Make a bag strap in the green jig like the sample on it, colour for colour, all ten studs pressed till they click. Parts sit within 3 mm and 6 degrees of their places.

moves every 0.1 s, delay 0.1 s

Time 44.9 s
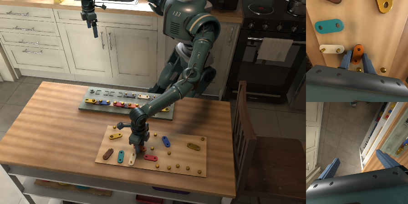C545 R419698589499600500545500411110e447653659 L486758432498600499541502591034e546694479

L500500500500500500466
hold
hold
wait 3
L500494500
L500486502
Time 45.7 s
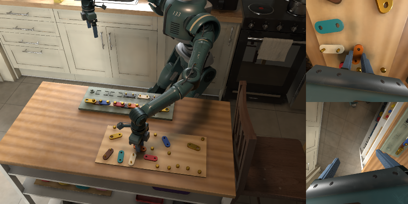C545 R419698589499600500545500411110e447653659 L486758432498600499541502591025e546694479

L499475509500499500500
L498469520501498500500
L497474535501497500500
L496484548500496500500
L496494554500496500500e520497496
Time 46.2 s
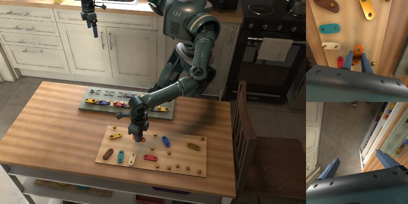C545 R419698589500600500545500411110e447653659 L485746443498600499538502593025e556689475

L496498557501496500500e512497497
L496500558501496499500
L496501557501496499500
L495501557501496500500
L495501557501496500500
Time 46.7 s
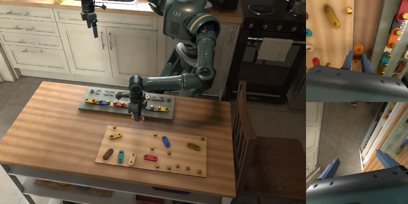C545 R419698589500600500545500411110e447653659 L483745470498600499532502595025e560689474

L495500557500496500500
L496500557500495500500
L496500557501495500500
L496500556501496500500
L496502550500496500500
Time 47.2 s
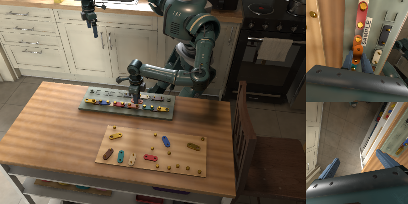C545 R419698589499600500545500411110e447653659 L482745500498600499524501597025e554692476

L497504541500496499500
L498508525501496499500
L499510511501497500500
L500507502
hold
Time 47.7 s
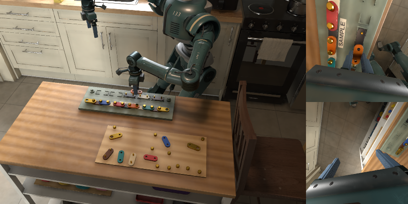C545 R419698589499600500545500411110e447653659 L480748518499600500517501599025e546696479

hold
hold
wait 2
L500503500
L500506500
L500508500
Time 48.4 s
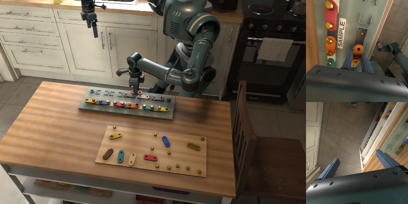C545 R419698589499600500545500411110e447653659 L481749518499600500517501599025e546696479

L500507500
L500508500
L500508500
L500507500
L500504500
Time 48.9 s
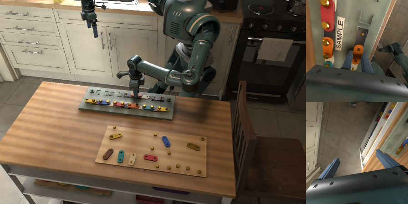C545 R419698589499600500545500411110e447653659 L480754518499600500517501599025e546698480

L500502500
hold
hold
L500500500500500500510
L500500500500500500509
hold
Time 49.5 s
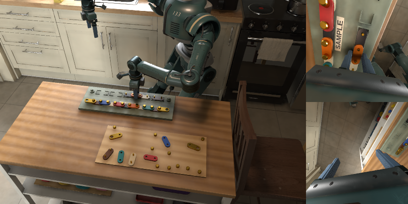C545 R419698589499600500545500411110e447653659 L480754518499600500517501599035e546698480

hold
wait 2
L500494500
L501487498
L508480490500501500500
L517479479500502500500
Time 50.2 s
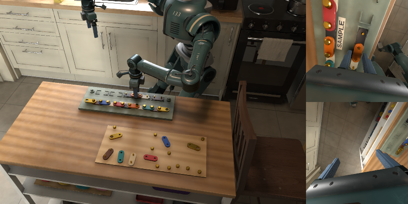C545 R419698589500600500545500411110e447653659 L482749516499600499518501598034e548696479

L526485468500503500500
L533495461500504500500
L536500458500504499500
L535500457500504499500
L535500457500504500500
